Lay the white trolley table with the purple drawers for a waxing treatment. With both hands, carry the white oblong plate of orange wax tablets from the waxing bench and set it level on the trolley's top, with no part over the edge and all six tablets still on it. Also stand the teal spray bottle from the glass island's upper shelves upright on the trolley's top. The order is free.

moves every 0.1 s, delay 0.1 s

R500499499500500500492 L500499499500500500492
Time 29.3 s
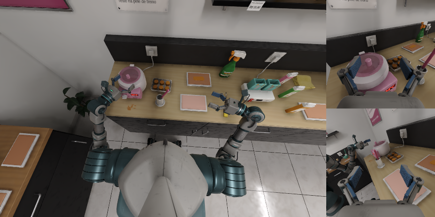C567 R568630320412507546546534582096e601687246 L450631350556508582582509443096e403686256 E505567

R498499500499501499500 L501498499
R496498502498502498487 L502497500498499501487
R492498505496504496500 L505496500495497502500
R488498509494506495492 L509495501493496503492
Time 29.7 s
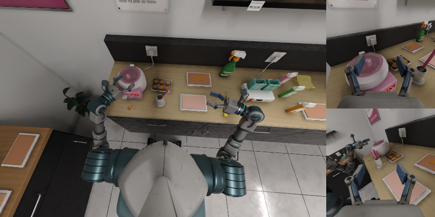C567 R566630322413512549549536579081e602686247 L451630350555511583583508445081e403686259 E505567

R484498513492508493500 L512494502491495504500
R481498515490509491493 L513493503489495504493
R480498516489510490500 L513494504488494505500
R480498516489510489492 L513494503487494505492
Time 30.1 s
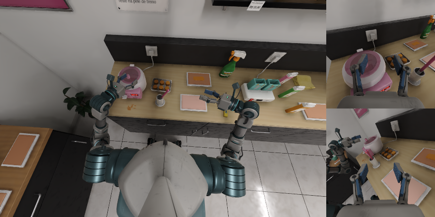C567 R559630328421527555562539568067e607682252 L456628352548525584586506449067e403682270 E505567

R481499515489510490500 L514495502488494505500
R481499514490511490493 L514496503488494505493
R481498514490511490500 L514497504488494505500e509474540
R481498514489510490493 L514498504488494505493e504469537
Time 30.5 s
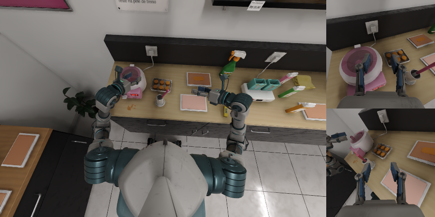C567 R550630335436548561577538551053e613672265 L462627354537544582590504457053e405672289 E505567

R481499514489510490500 L513499504488494505500e503467533
R481499514489510489493 L513499504487494505492e505467530
R481500514489510489500e489466539 L513500504487494504500e508469527
R481501513489510490492e491463536 L513502504488494504493e509472524
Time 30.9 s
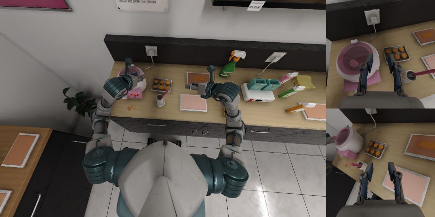C567 R542631342454566559589533532040e609660284 L468627356525561575594504466039e407659304 E505567

R481501513490510490500e487464534 L514503504488494505500e511474521
R481501514490510490490e482465531 L514504505488494505490e508470519
R481503514489510490500e479466528 L514506504488495505500e503467516
R480506513489510490489e477469525 L513509504488495504489e502469513
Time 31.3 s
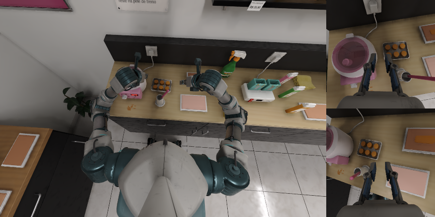C567 R534632349474581553597523512022e604644299 L474630358513576564596506474022e411646313 E505567

R479510514490510490500e476469523 L513514506488494504500e505475511
R479516516490510490500e475471520 L512521507488494504500e510485509
R480523517491509491500e478473516 L511528508489495504500e508492506
R480530517492508492500e480475512 L509534509491496503500e503493503
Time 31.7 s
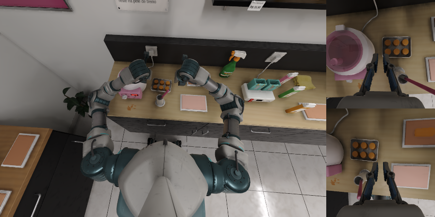C567 R525638356495591541599508494013e593630309 L480638361501587550598509482013e414635318 E505567

R484534515494506495500e485481508 L506536510493497502500e497493500
R488535513496503497500e491488505 L502536511496498501500e493494498
R493534511498501499500e494498502 L500534512e493499498
R495530509e497508500 L499529511
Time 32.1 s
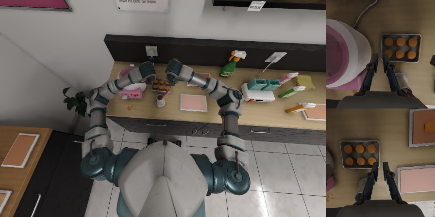C567 R519654363506594533599499486013e586621313 L482654367496591542598511487013e414631319 E505567

R497522506 L499521508500501499500
R498514503 L499514504
R499507500 L500506502
R500502499
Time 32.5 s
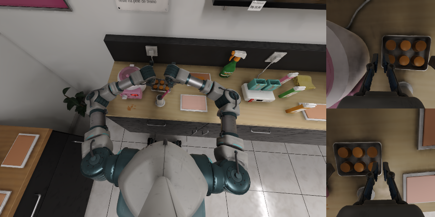C567 R518663366505594533599499486013e585624313 L481663370496591542598510486013e412634317 E505567

hold
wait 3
R501498498 L501498498
R501497498 L502497498
R501497498
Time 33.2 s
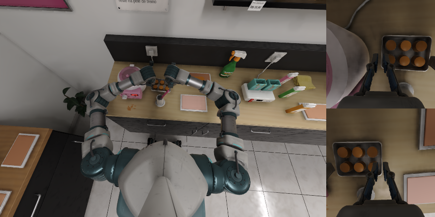C567 R518663366505594533599500486013e585624313 L481663370497591542598510486013e412634317 E505567

hold
hold
R502500500 L500501499
R503502502501501500500 L500504500
R504505504 L499508502500499501500
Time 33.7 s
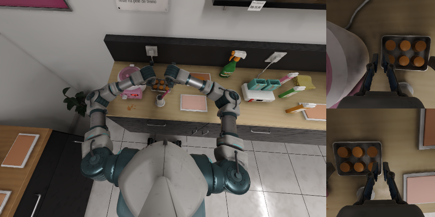C567 R518663366505594533599500486013e585625313 L481664370497591542598510486013e412635317 E505567

R505507504500501500500 L499511504
R505509504 L500511504
R503510504 L500510504
R501510503 L500510504
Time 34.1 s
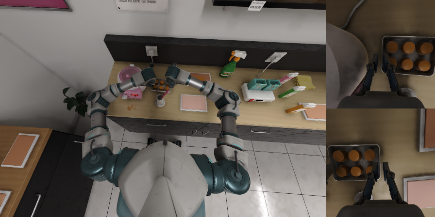C567 R520667368505594533599500485013e586626312 L481668372495591541598511487013e412636317 E505567

R501510503 L500510503
R501507502 L500507502
R501504501 L501504502
hold
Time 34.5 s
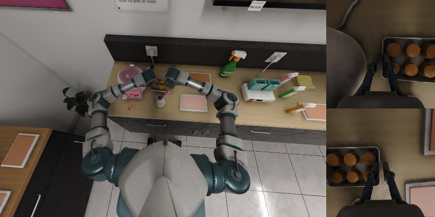C567 R520671370505594533599500485013e585628312 L480673374495591542598511487013e413638316 E505567

R500500499
hold
L500500499
hold
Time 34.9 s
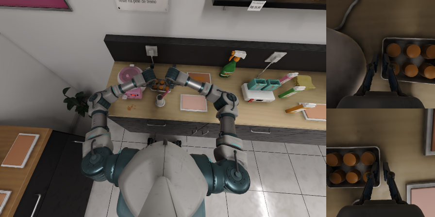C567 R520672370505594533599500485013e585629312 L481673374496591542599511487013e413638317 E505567

R499498499 L502500499
R498498499500500500487 L503499499500500500487
L503499499
hold
R501498499
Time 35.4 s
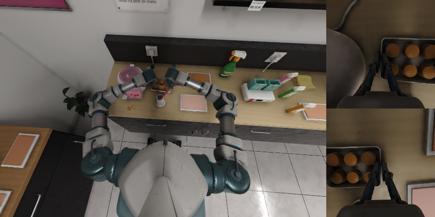C567 R519672370505594533599500485003e585628312 L481673374496591542599511486004e413638317 E505567

hold
R501496499 L500497498
R501494499 L500494498
R501488499 L501488499
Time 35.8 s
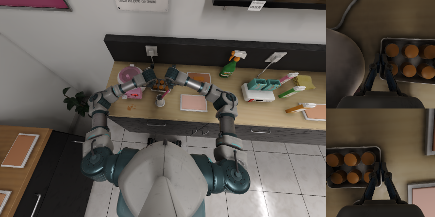C567 R519672370505594533599500484003e584628312 L481673374496591541599510487003e413638316 E505567

R502482498501500500500 L501482499
R504474499 L503475499
R505468500500499500500 L504469499500500500500
R506462502500498500500 L505463500499500499500
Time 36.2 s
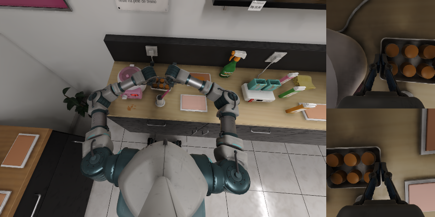C567 R520665370505594533599501484002e585625312 L482666374497591542599510487003e414635317 E505567

R507459503 L506461500499499498500
R509456502500498499500 L507458500500499497500
R511455501501498499500 L509456499500499497500e508470508
R512456499500498500500 L510457496499499498500e506460507
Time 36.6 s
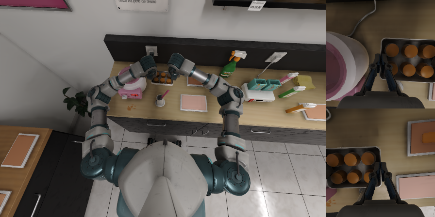C567 R523646371504594533599500487002e586614313 L485648375500591541599504489003e417624321 E505567

R513457498500498500500 L511457494499499499500e506455505
R514457496e507470496 L512456493500499499500e507456503
R515458495501499499500e509463493 L513457493500499499500e508459501
R514461495e508466492 L512461493e510467500
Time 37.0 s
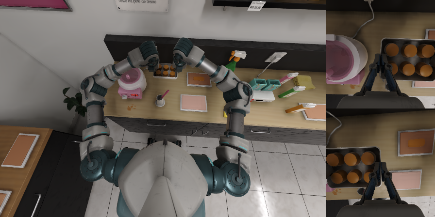C567 R527630371503594533599501489002e589605312 L489632373502591540600502491003e419609323 E505567

R512467496500499500500e504476494 L509467493500499499500e509472500
R509476497e502484496 L506476495e507478498
R506485498e501489497 L503485497e506486499
R503492499 L501492499e502493499
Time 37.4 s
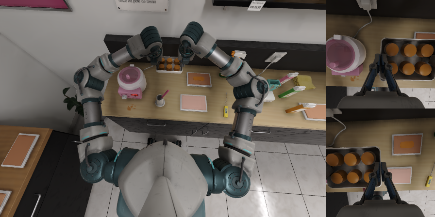C567 R532616369502594534600501491002e591593309 L494618371503591540600500493002e422596322 E505567

hold
hold
E500498
E498482
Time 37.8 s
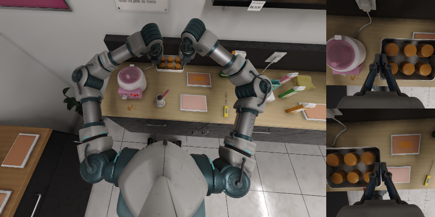C567 R532615369502594534600501491002e592592308 L494616371503591540600500493002e423594322 E505567

E495452
E491418
E488392
E486381
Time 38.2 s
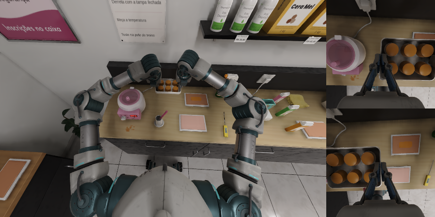C554 R529618366501594534600501494002e590595307 L491620367502591540600500496002e420598316 E503554

E487388
E490412
E494447
hold
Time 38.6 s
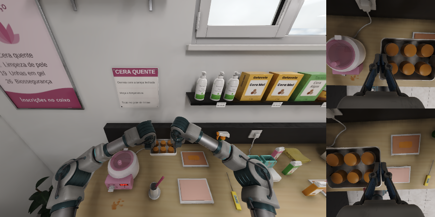C528 R521627362499594534600501500002e585604307 L483629361500591541600500502002e416607306 E500528

hold
hold
hold
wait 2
B500500499
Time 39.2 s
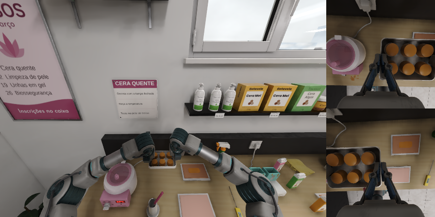C525 R520628362499594534600501500002e585606307 L482630360499591541600500502002e415608305 E500525

B497499492
B492498479
B486497465
B482496453
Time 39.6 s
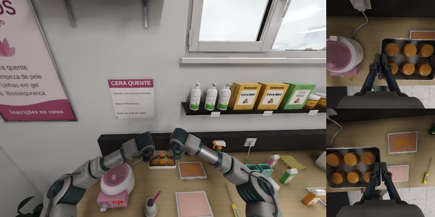C525 R521629362499594533600500500002e585606308 L482631360500592540600499502002e415608304 E500525

B478495442
B475495435
B473495429
B473495427
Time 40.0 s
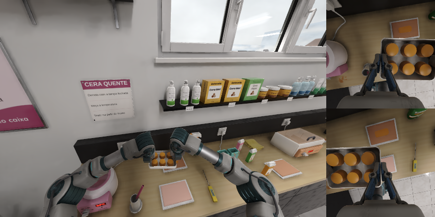C525 R520629362499594533600501500002e585606307 L482630360499591540600500502002e415608304 E500525

B473495428
B474496432
B476496438
B481496448
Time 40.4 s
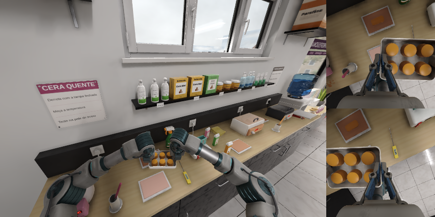C525 R520628362499594534600501500002e581606310 L482630360499591541600500502002e412608304 E500525

B485496459
B490498472
B494499486
B498499494
